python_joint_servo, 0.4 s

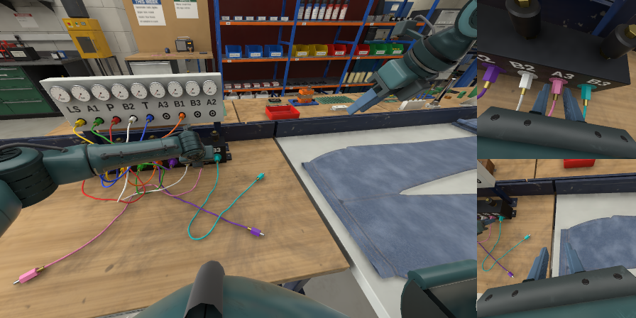R joints 117 78 -85 107 96 -88 16, 459 -372 301, 51 13 -85, 25 -97 1, 32. L joints 86 21 -99 85 50 -65 77, 619 61 47, 62 -2 -78, -1 -100 2, 27. Torso joints 336. Base. Camera 114 -13 455, 77 -11 -63, -15 -99 0
right.servo_j([2.039, 1.362, -1.476, 1.874, 1.673, -1.533, 0.288])
right.gripper.move(0.032)
left.servo_j([1.505, 0.371, -1.735, 1.488, 0.867, -1.127, 1.336])
left.gripper.move(0.027)
torso.move(0.336)
base.move(0.000, 0.000, 0.000)

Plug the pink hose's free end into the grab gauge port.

right.servo_j([2.034, 1.367, -1.478, 1.881, 1.670, -1.526, 0.288])
left.servo_j([1.593, 0.427, -1.712, 1.672, 0.913, -1.249, 1.391])
left.gripper.move(0.026)
torso.move(0.340)
